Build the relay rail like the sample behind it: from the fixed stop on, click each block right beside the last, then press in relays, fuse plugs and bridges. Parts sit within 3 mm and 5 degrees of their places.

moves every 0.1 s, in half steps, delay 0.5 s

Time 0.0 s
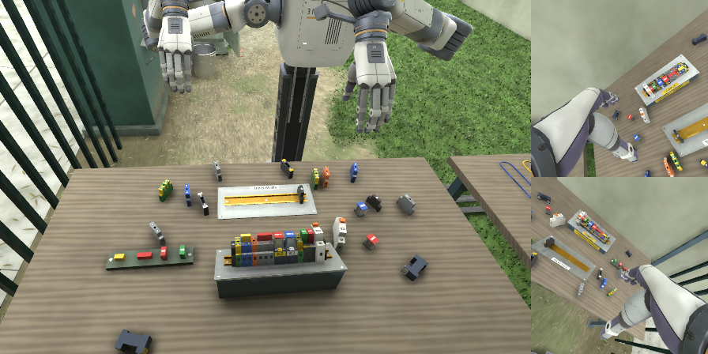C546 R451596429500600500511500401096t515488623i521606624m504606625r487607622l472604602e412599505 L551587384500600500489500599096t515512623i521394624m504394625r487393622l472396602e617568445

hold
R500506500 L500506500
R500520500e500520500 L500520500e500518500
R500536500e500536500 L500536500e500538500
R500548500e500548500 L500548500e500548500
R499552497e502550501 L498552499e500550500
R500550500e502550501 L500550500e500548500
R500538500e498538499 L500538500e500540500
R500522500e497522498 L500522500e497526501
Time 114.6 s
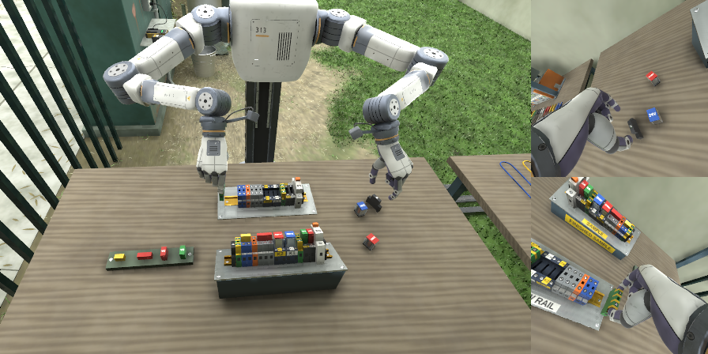C546 R481651384500600500509500400022t515520624i515570625m506544564r490541557l479541552e404614445 L589650385500600499446501584035t515488624i515419625m507457574r490460566l478461559e630600471

hold
hold
R501514503500498500500
R502528501501496498500
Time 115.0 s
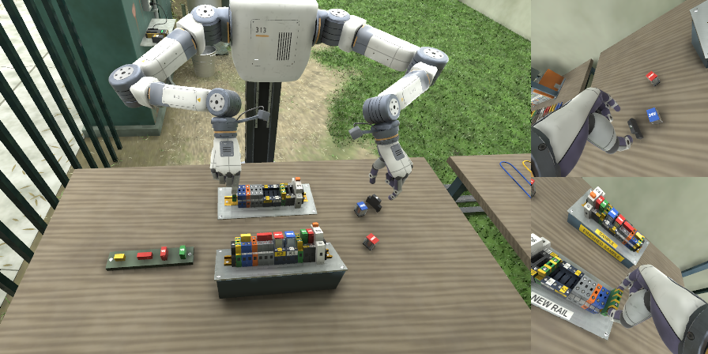C546 R484651384500600500511500401022t515520624i515570625m506545563r490543556l478542551e405614444 L589650385500600499446501584035t515488624i515419625m507457574r490460566l478461559e630600471

R503534502
R504530500
R504526500
R502526501
R500530500
R499540502
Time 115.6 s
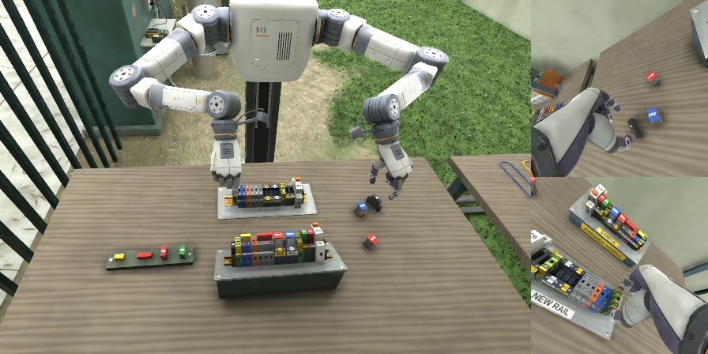C546 R484655384501600500513500401022t515520624i515570625m506545563r490543556l478542551e405616445 L589650385500600499446501584035t515488624i515419625m507457574r490460566l478461559e630600471

R499542502
hold
hold
hold
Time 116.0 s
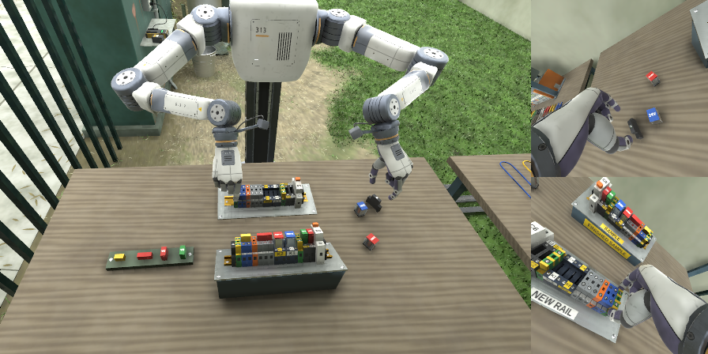C546 R485659384502600499513499401022t515520624i515570625m506545563r490543556l478542551e406618446 L589649386500600499446501584035t515488624i515419625m507457574r490460566l478461559e630600471

R497524501t502511498i502490498 L500522493t500495500i500505500
R497510501t501504500i501497500 L500542493502498501500
R498504499t500498500i500501500 L500552496t500495500i500505500
R499502502t499496500i499503500 L499542497500498500500t500496500i500504500
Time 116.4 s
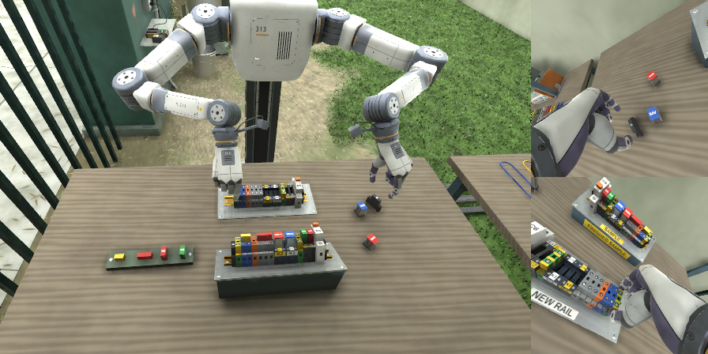C546 R485659384502600499513498401022t514520624i514570625m506545563r490543556l478542551e406618446 L589649386500600499446501584035t515488624i515419625m507457574r490460566l478461559e630600471

R499500502t499495500i499506500 L500530500t500496500i500504500
R499498502t500492500i500511500m500499505r500498504l500499502 L500518500i500504500
Rt501496500i501510500m500499506l501498506 L500510500t500497500i500504500
Ri501506500m500500506r500498507l500499504 Lt500497500i500504500
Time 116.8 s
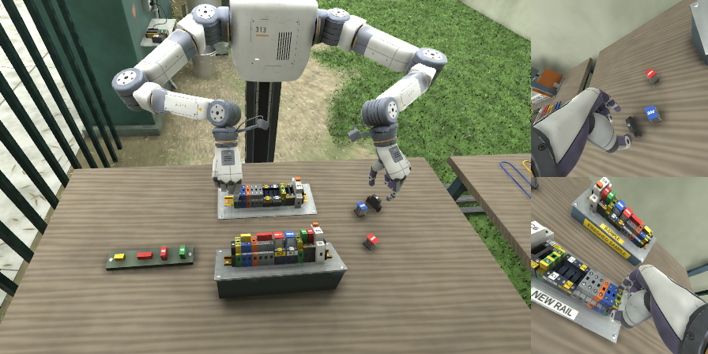C546 R485659384501600500513500401024t515519624i515570625m506545563r490543556l478542551e406618445 L589656385500600500446500584029t515483624i515423625m507457574r490460566l478461559e630603471

Rm500500506r500500504 Lt500496500i500504500
Ri500499500m500500506r500500502l500500502 Li500504500
Rr500500502 Lt500496500i500504500
Rr500500502 Li500504500
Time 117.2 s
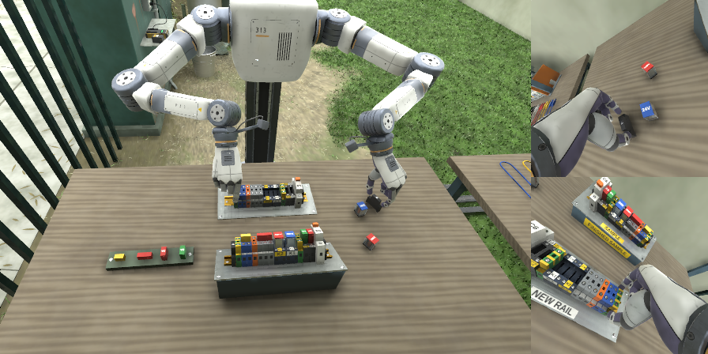C546 R484659384501600500513500401035t514512624i514580625m506544566r490541559l478540553e406618445 L589661385500600500445500584023t515480624i515428625m507457574r490460566l478461559e629605470

Rr500500502l500500502 Lt500496500i500504500
Rr500500502 Lt500498499i501503499
Lt500492498i501508498m500500498r500500498l501500498
Rr500499501l501499501 Lt501487497i502513497m500500497r500500497
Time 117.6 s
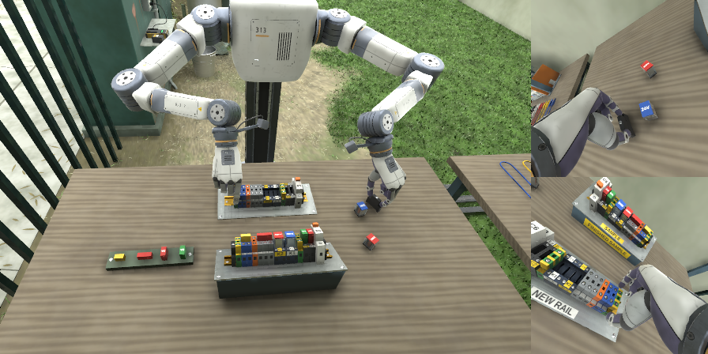C546 R484659384501600500513500401035t515512624i515582625m506544573r490541562l478540557e406618445 L589661385500600500445500584017t515476624i515432625m507457574r490460566l478461559e629605470

Li502512497m500500497l501500497
Lt501486497i502513497m500500497r500500497
Li502513496m500500497r500500497l501500498
R500496500 L498496499m500500497l500500498
R497476501e495482497 L487472499m500500497r500500497l500500498
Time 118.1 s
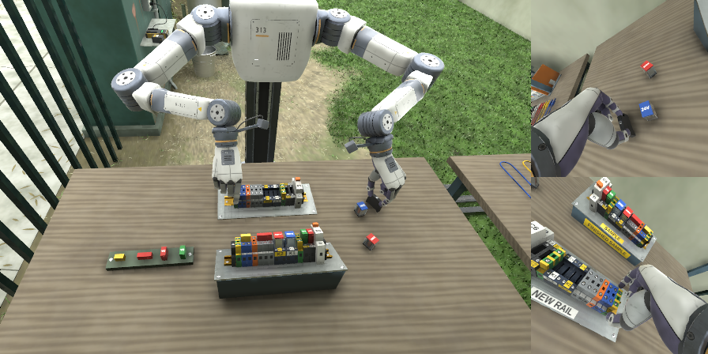C546 R484659384501600500513500401035t515512624i515581625m506544574r490541565l478540559e406618445 L589661385500600500445500584015t515475624i515434625m507457573r490460565l479461558e629605470

R488454500 L470444499
R457446502500502500500 L446424496500502500500m500500497r500500497l500499498e479468472
R423448506500504500500 L427418494501504498500e468462460
R399452506500504500500 L399434490501510498500e451468448
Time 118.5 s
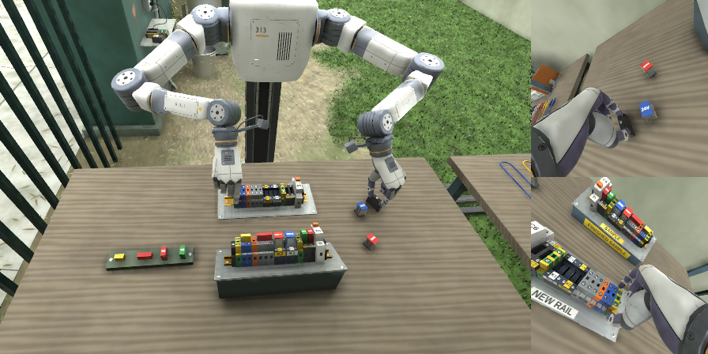C546 R484659384501600500513500401035t515512624i515581625m506544574r490540566l479539560e406618445 L589661385500600500445500584014t515474624i516434625m507456569r491460562l479461556e629605470

R394458507500504500500 L380456487500514500500m500499498r499499499l500499498
R395460506502506501500 L372474485500516500500
R397462505502506501500 L372484485500516500500
R402462505 L367490485500518500500t502486497m500499499r500499499l500499499e414490445
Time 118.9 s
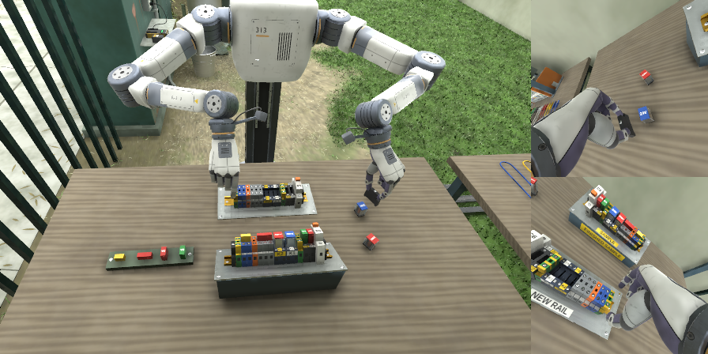C546 R479650385501600500512500401035t515512624i515581625m506544574r490540566l479539560e399612448 L581649385500600499446500584014t515474624i516434625m507456566r491460559l479460553e625599465

R413468507499504502500e461474551 L367490485500518500500
R432474504e472472539 L367486485500518500500
R457482502500502500500 L367486485500518500500r500498499
R480496502 L367492485500518500500
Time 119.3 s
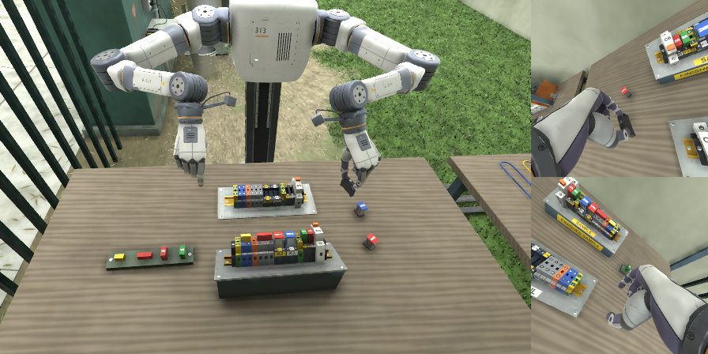C546 R457641386501600500508500400035t515512624i515581625m506544574r490540566l479539560e386606460 L556640382500600500455501589014t515474624i516434625m507455563r490459557l478459551e610597453

L368488483499518502500
R501500498 L366488484499518502500
L369490486499518502500
L375504496500516500500
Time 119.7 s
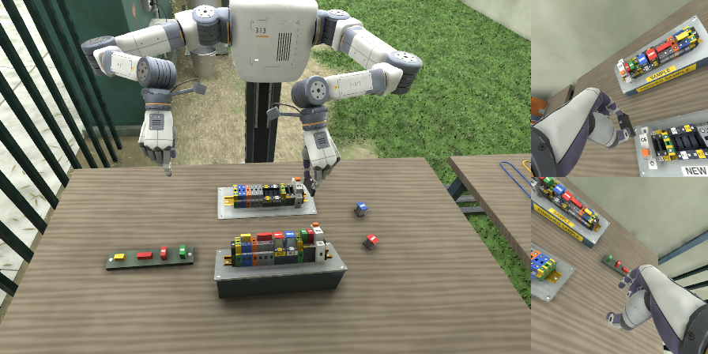C546 R439634387500600500506500400035t515512624i515581625m506544574r490540566l479539560e379602469 L525637378501600500468500595015t516474624i516434625m507455563r490458556l478458551e590593443

L391524508498514499500e409504505
L424554527497510501500
L462572541499506502500
L491568539
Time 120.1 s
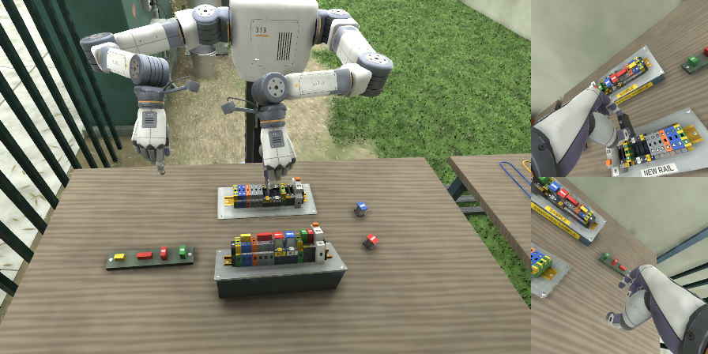C546 R439634387500600500506500400035t515512624i515581625m506544574r490540566l479539560e379602469 L501635375500600500479500598015t516474624i516434625m507455563r490457556l478458550e566593439

L503552530
L504528516
hold
hold
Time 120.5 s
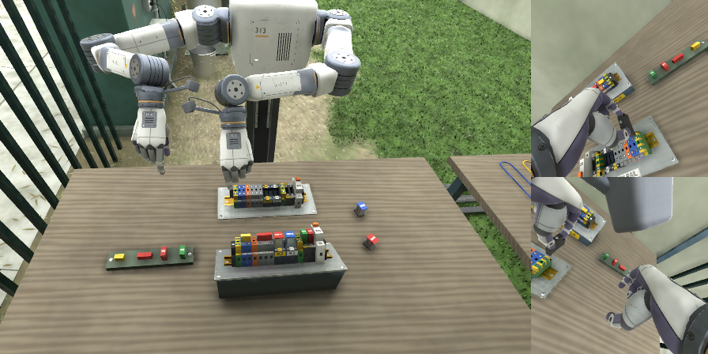C546 R438634387500600500506500400035t515512624i515581625m506544574r490540566l479539560e379602469 L481643379501600500488500599015t516474624i516434625m507455563r490457556l478458550e554597440

hold
hold
hold
L504512500500504500500
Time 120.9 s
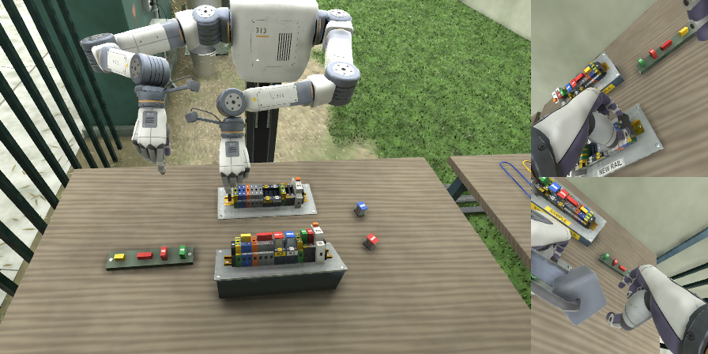C546 R439634387500600500506500400035t515512624i515581625m506544574r490540566l479539560e379602469 L480652384500600500489500599015t516474624i516434625m507455563r490457556l478458550e556602440

L507526500499506502500
L509532501
L506530501
L503528502
L502526501
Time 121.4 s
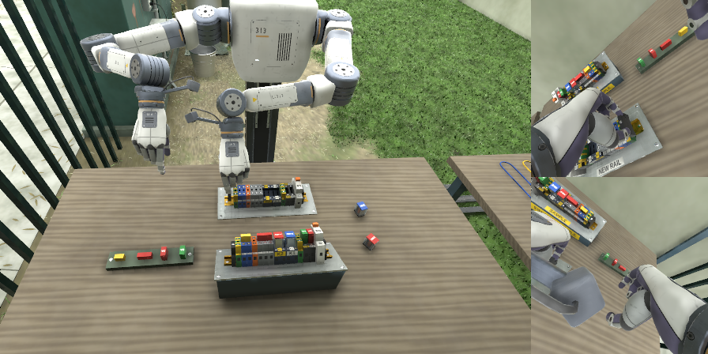C546 R439634387500600500506500400035t515512624i515581625m506544574r490540566l479539560e379602469 L480652384500600500489500599015t516474624i516434625m507455563r490457556l478458550e556602440

L501530498e499508502
L503536499
L503530499
hold
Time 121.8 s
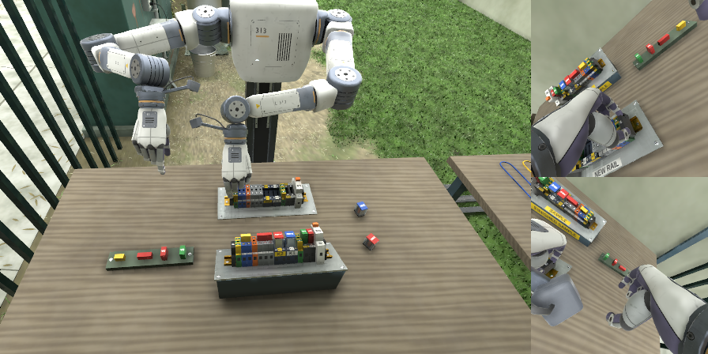C546 R439634387500600500506500400035t515512624i515581625m506544574r490540566l479539560e379602469 L482658384499600500491500600015t516474624i516434625m507455563r490457556l478458550e558606440

L501530498
hold
Lt500490498i501510498
L501518498t500497499i500503499
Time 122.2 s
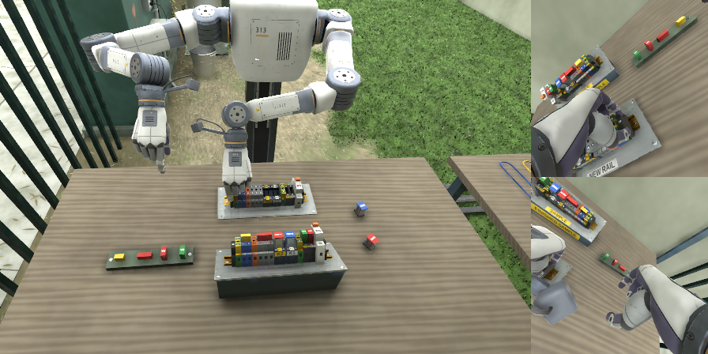C546 R439633388500600500506500400035t515512624i515581625m506544574r490540566l479539560e379602469 L482660384498600499491501600014t517473624i515434625m507455563r490457556l478458550e558606440

L501506498t500501500i500499500
L501502498t500503500i500497500
L502500501t500505500i500495500
L502498501t499511500i500488500m500501505r500502504l500502504
L500492500t499512500i500488500m500502507r500501504l500501503
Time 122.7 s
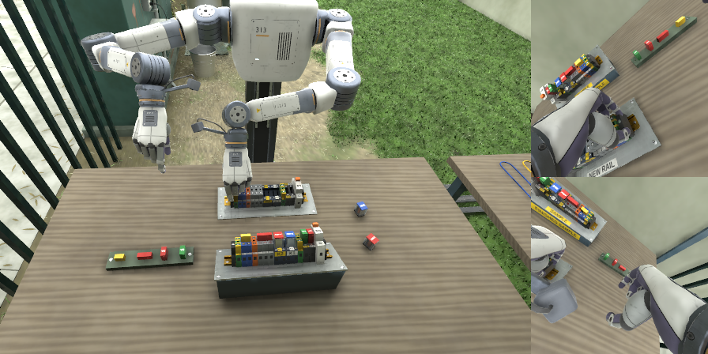C546 R439633388500600500506500400035t515512624i515581625m506544574r490540566l479539560e379602469 L482660384498600499491501600015t516474624i515434625m507455563r490457556l478458550e558606440

L500466500t498511500i500493501m500502507r500502507l501502506
L507440500t499505500m499500506l500501502
L539426497500496500500t499499500m499500505r500500504l501502503
L577434494500494500500t500497500r500500502l501501503e566462495
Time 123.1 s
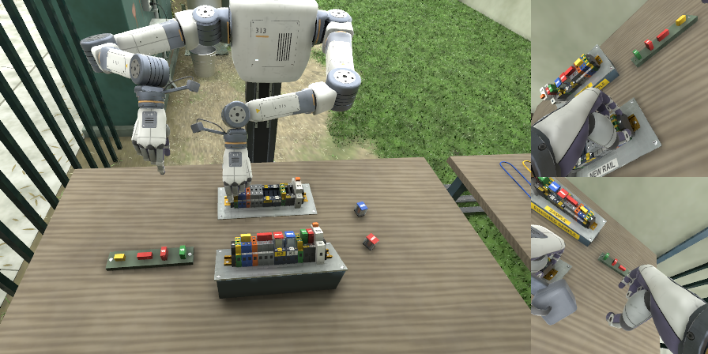C546 R439634387500600500506500400035t515512624i515581625m506544574r490540566l479539560e379602469 L482660384499600500491500600023t517479624i515428625m507455563r490457556l478458551e558606440

L609460492500492500500m500500502r500500502l501500504e592474501
L626484491501490498500l500500502e608486510
Re501500498 L633498490501488498500r500500502l500500501
L633500490500490500500
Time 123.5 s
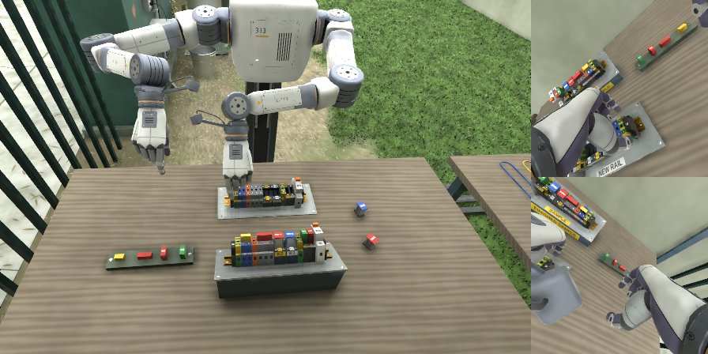C546 R439634387500600500506500400035t515512624i515581625m506544574r490540566l479539560e379602469 L487648384499600499489500599034t515488624i515421626m506456573r490459564l479461556e562601440

L633498490500490500500
L632502492503490499500
L632498492501490498500
L633500490500490500500e588498547
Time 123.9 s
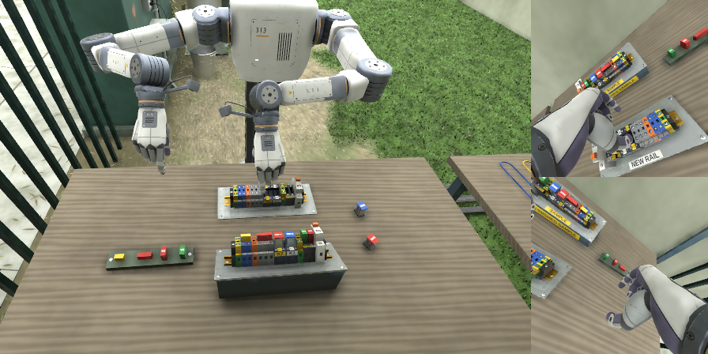C546 R439634387500600500506500400035t515512624i515581625m506544574r490540566l479539560e379602469 L510645382500600499483501599033t515486624i515421626m506456574r490459565l479461559e583598441

L633500490500490500500e582496550
L632500492501488498500e573492550
L627508493501490498500
L616516492500490500500
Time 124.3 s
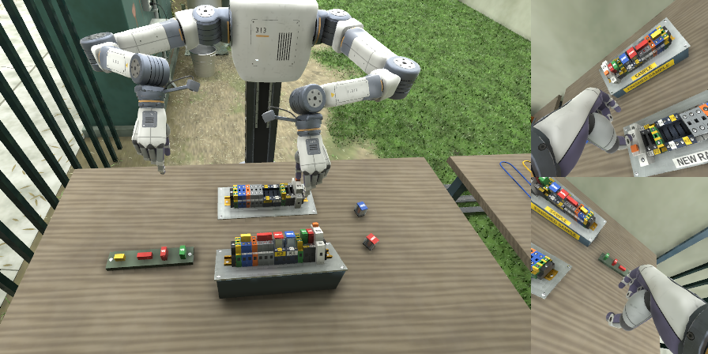C546 R439634387500600500506500400035t515512624i515581625m506544574r490540566l479539560e379601469 L538644380500600500476500597033t515486624i515421626m506456574r490459566l479461559e603598449

L581530492
L543540498500496500500
L514530499
hold
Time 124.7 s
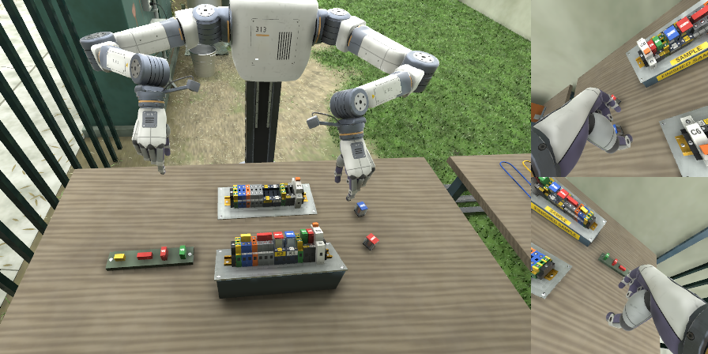C546 R439634387500600500506500400035t515512624i515581625m506544574r490540566l479539560e379602470 L568645378500600500468500595033t515486624i515421626m506456574r490459566l479461559e619598459

L498502499
hold
hold
L498520499t500495501i500505500
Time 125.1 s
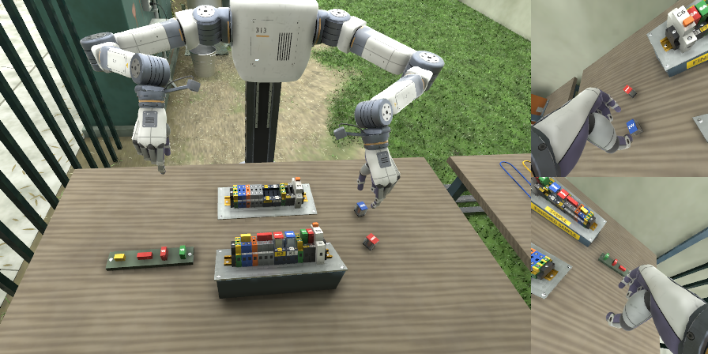C546 R439634387500600500506500400035t515512624i515581625m506544574r490540566l479539560e379601469 L577651378500600500466500594033t515486624i515421626m506456574r490459566l479461559e624601464

L496540500
L497548501t500495500i500506500e495516497
L500542500500498500500t500495500i500506500e495512497
L500532500t500495500i500506500
L500522500i500506500
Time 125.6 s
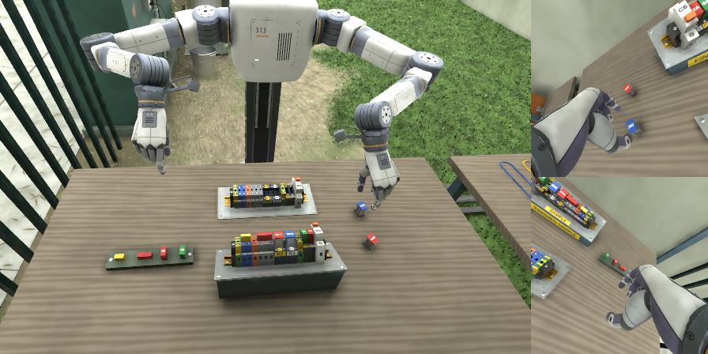C546 R439634387500600500506500400035t515512624i515581625m506544574r490540566l479539560e379601469 L577652378500600500466500594032t515486624i515421626m506456574r490459566l479461559e624602464

L500510500t500495500i500506500
L500504500t500495500i500506500
Lt499494500i500506500
Lt500499500
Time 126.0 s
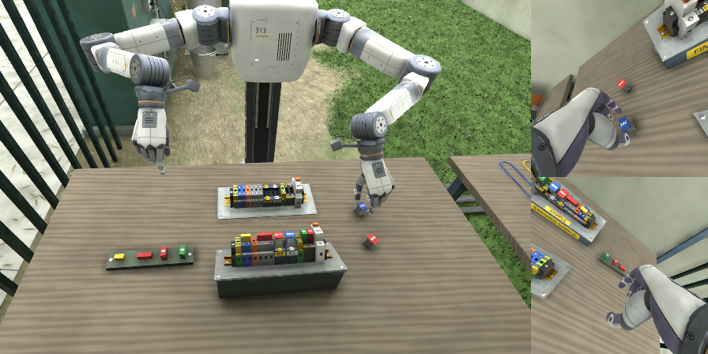C546 R439634387500600500506500400035t515512624i515581625m506544574r490540566l479539560e379601469 L576661378500600500465500594022t515480625i515428626m506456574r490459566l479461559e623605464

Lt500494498i501507498m500500499r500500499
Lt501487497i502513496m500500497r500500497l500499498
L500496500t502482495i503516494l501500497
L495474501i502515495m500500497r500500497
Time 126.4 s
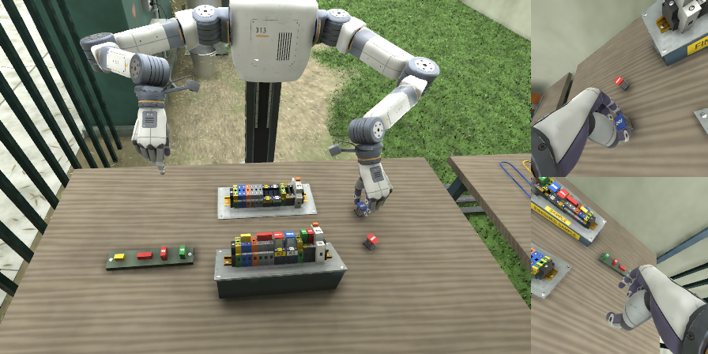C546 R439634387500600500506500400035t515512624i515581625m506544574r490540566l479539560e379601469 L576663378500600500465500594015t515475625i515434626m506456574r490459566l479461559e623606464

L480450502500502500500t502481495i502516495m500500497r500500497l501499497
L444444509500508500500m500500497l501500497
L409448514500512500500t501482495m500500497r500500497e466476466
L390452517501512498500m500500497r500500497l500500498e458478461
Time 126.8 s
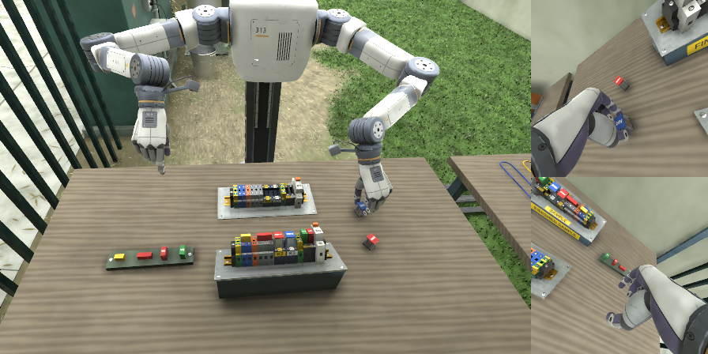C546 R439634387500600500506500400035t515512624i515581625m506544574r490540566l479539560e379601469 L576663378500600500465500594013t515474625i516437626m506456572r490459564l479461558e623606464

L386452517501512498500e450480459
L387454519500512500500t502483495i503517494m500500497r499499497l500499498e444480458
L388454518500514500500e440478460
Re501504498 L388456518500514500500m500500497l500499499e434478462
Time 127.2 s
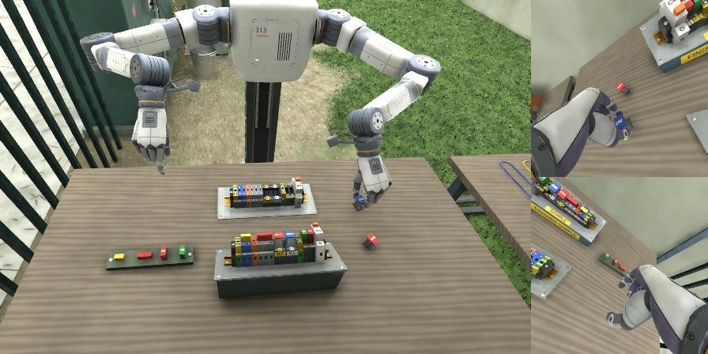C546 R439634387500600500506500400035t515512624i515581625m506544574r490540566l479539560e379601469 L566653379500600500469500595012t515473625i515436626m506456568r491459561l480461554e620602460

L388458518500512500500e432474462
L389476519502512501500m500499498r500499499l500499499
L399494515502512501500
L428538511500508500500
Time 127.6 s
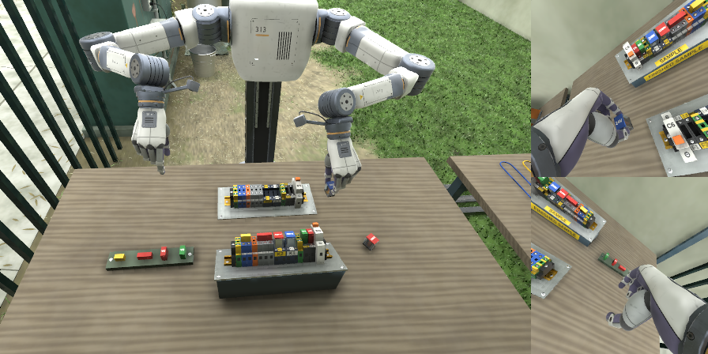C546 R439634387500600500506500400035t515512624i515581625m506544574r490540566l479539560e379601470 L545644383500600500477501597012t515473624i516436626m506456566r490459558l479460552e608597452

L459570506
L485572503499502502500
L497554501
L502526501e503506502
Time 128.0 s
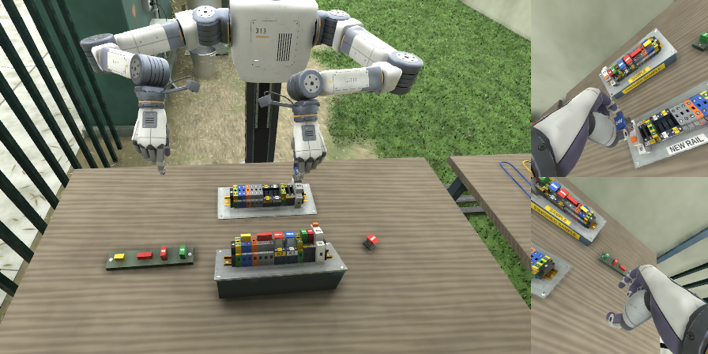C546 R439634387500600500506500400035t515512624i515581625m506544574r490540566l479539560e379602469 L522637386500600500486500599012t515473624i516436626m506455563r490458557l478459551e593594444

Le500498500
hold
hold
hold
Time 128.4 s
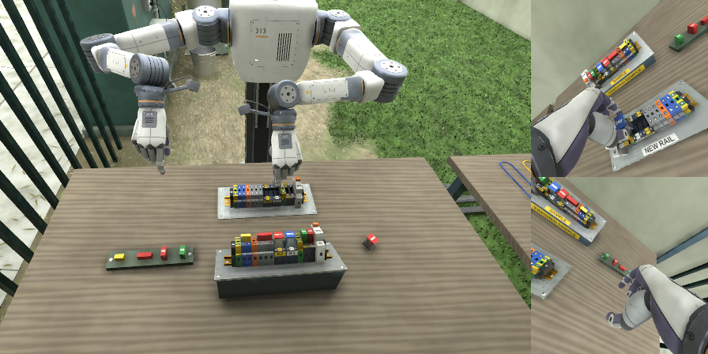C546 R439634387500600500506500400035t515512624i515581625m506544574r490540566l479539560e379602469 L514650387500600500489500599013t515473624i516436626m506455563r490458557l478459551e589602443

hold
L500500500t503483496r500499499
L500502500500498500500
L501508498501492498500
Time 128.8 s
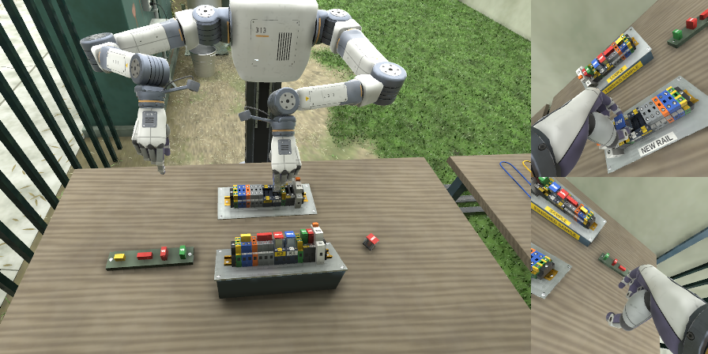C546 R439634387500600500506500400035t515512624i515581625m506544574r490540566l479539560e379602469 L514651388500600500489500599013t515473624i516436626m506455563r490458557l478459551e589602443

L500512500501492498500
L500512500
L500512500
L500518500
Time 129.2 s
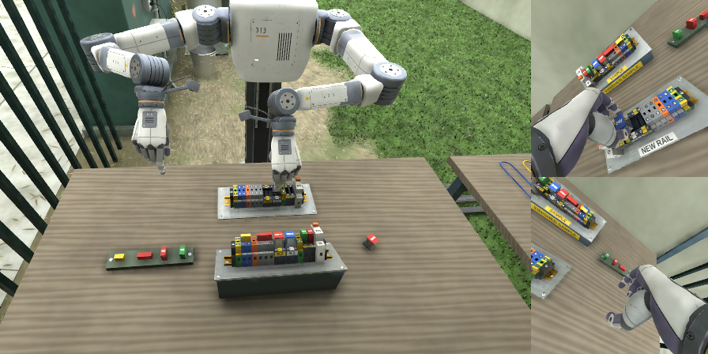C546 R439634387500600500506500400035t515512624i515581625m506544574r490540566l479539560e379602469 L514651388500600500489500599013t516474625i516437625m506455563r490457556l478459551e589602443

L500518500
hold
hold
hold
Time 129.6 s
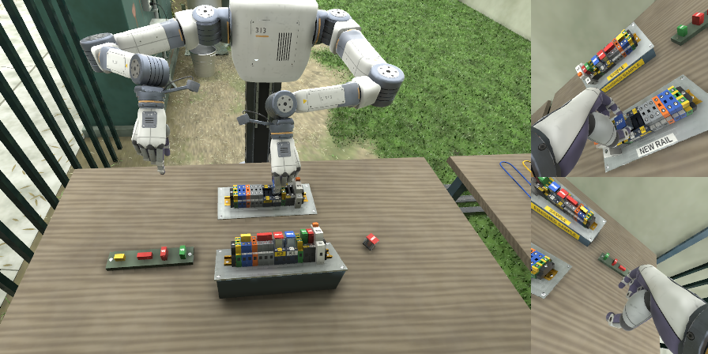C546 R439634387500600500506500400035t515512624i515581625m506544574r490540566l479539560e379602469 L514654387501600500485500599013t516474625i516437625m506455563r490457556l478459551e588603443

L502512501t502478493i502520493m500500501
L502518501t504466486i505531486r500500501l500500501
L503522499t505460482i507536482
L503526499
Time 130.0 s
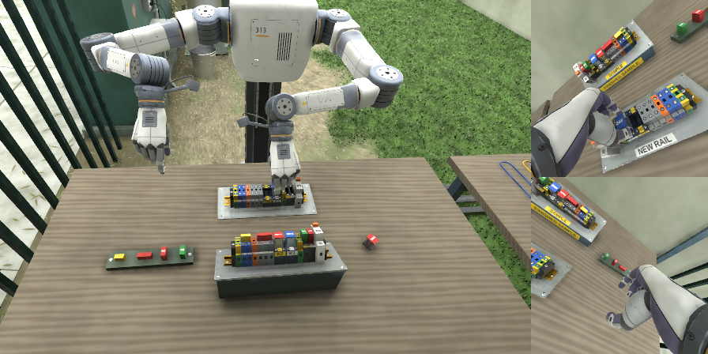C546 R439634387500600500506500400035t515512624i515581625m506544574r490540566l479539560e379602469 L514655387501600500485500599013t516474625i516437625m506455563r490457556l478459551e588604443

L503536499i508537481r500500499
L504544500t503462483l500500499
L504542500
hold
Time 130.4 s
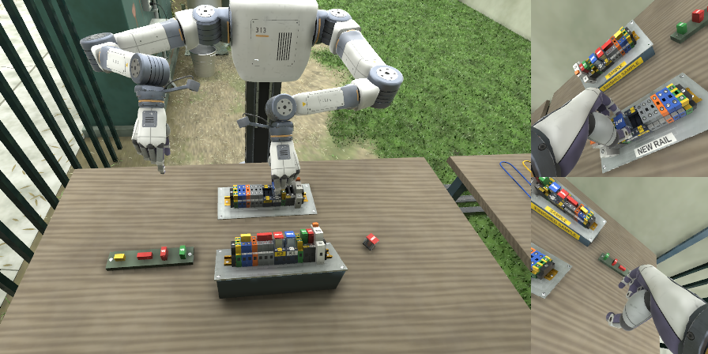C546 R439633388500600500506500400035t515512624i515581625m506544574r490540566l479539560e379602469 L514656387500600499485501599011t517472624i515437625m506455563r490457557l478459552e588604443

L503536499
hold
L503534499t503470489i506530488m500500499
L503522499t501490497i502511497m500500499
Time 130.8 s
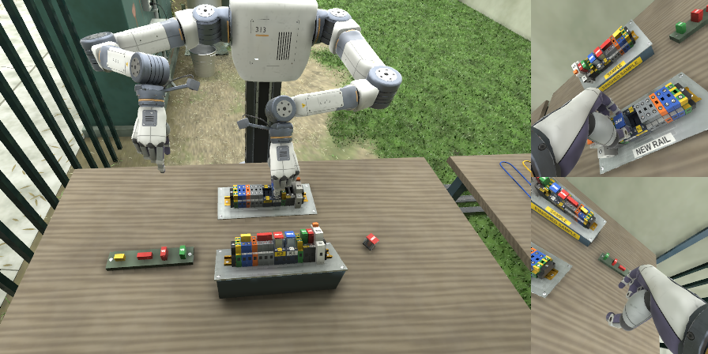C546 R439633388500600500506500400035t515512624i515581625m506544574r490540566l479539560e379602469 L514657388500600498485502599011t516472624i515436625m506455563r490457556l478459551e588606444

L501508498t500501500i500499500m500500501e498496499
L501504498t500503500i500497500m500500501e497494498
L500502500t500504500i500495500e498496499
L502498501t500513500i500485500m500500502r500500503l501501504e498496499
L502488501t500513500i500487500m500501507r500501504l500501503
L503464499t500508500i500492500m500502508r500502507l501502506
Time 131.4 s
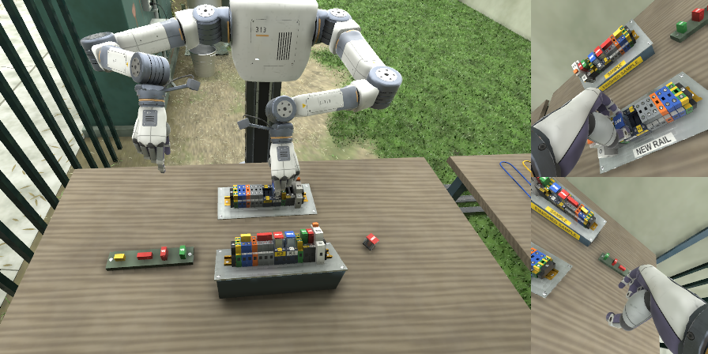C546 R439634388500600500506500400035t515512624i515581625m506544574r490540566l479539560e379602469 L514657388500600499485501599012t516473624i515436625m506455562r490457556l478459551e588605443

L511442493500496500500t500501500m500501507r500501504l500501503
L547446472500488500500m500500504r500500504
L584464452500480500500m500499503r500500502l500500502e538478511
L608486438500476500500l501501502e546484516
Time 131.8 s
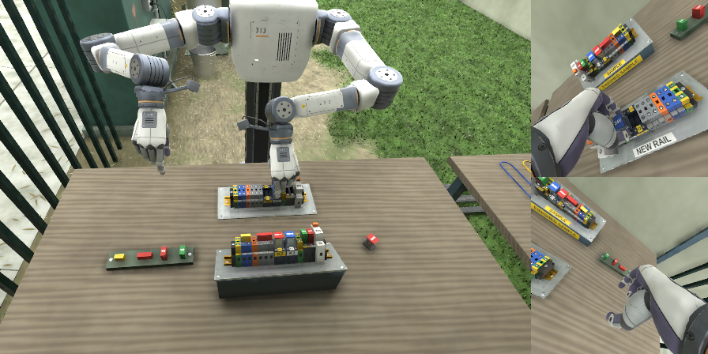C546 R439634387500600500506500400035t515512624i515581625m506544574r490540566l479539560e379601469 L514657388501600500485500599026t515481624i515426626m506455564r490458557l478459552e588604443

L614498432500476500500m500500501r500500502l501501502
L617504432500474500500r500500502l501500502
L616504433500474500500
L614504432499474502500r500501501
